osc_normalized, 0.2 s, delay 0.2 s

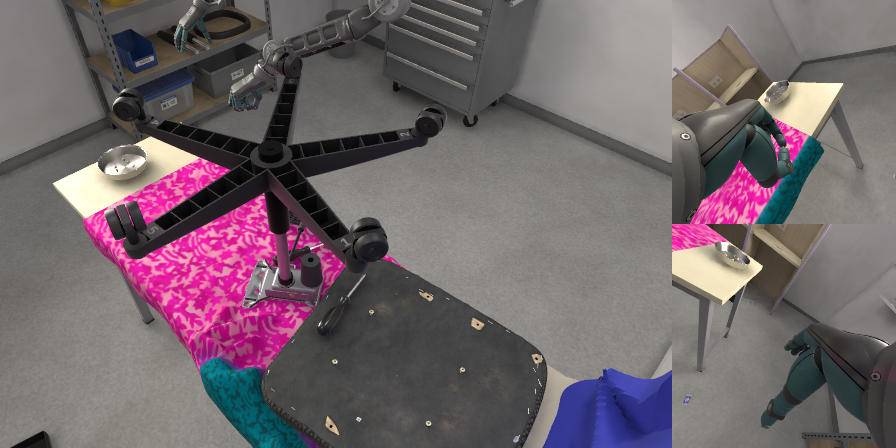R 162 -283 136, 0 0 -100, 100 0 0, 96, tips 15 -12 123, 21 106 124, 4 106 125, -13 107 122. L 245 227 139, 8 -3 -100, -93 36 -9, 0, tips 18 -35 106, 19 -54 108, 7 -44 67, -10 -41 60. Base. Camera 836 1481 1023, -42 -56 -71, -80 61 0

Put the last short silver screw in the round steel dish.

[0.000, 0.000, 0.000, 0.000, 0.000, 0.000, -1.00, 0.000, 0.000, 0.000, 0.000, 0.000, 0.000, 0.000, 0.000, 0.000, 0.000, 0.000, 0.000, 0.000, 0.000, 0.000, 0.000, 0.000, 0.000, 1.00, 0.000, 0.000, 0.000, 0.000, 0.000, 0.000, 0.000, 0.000, 0.000, 0.000, 0.000, 0.000, 0.023, -0.151, 0.000]
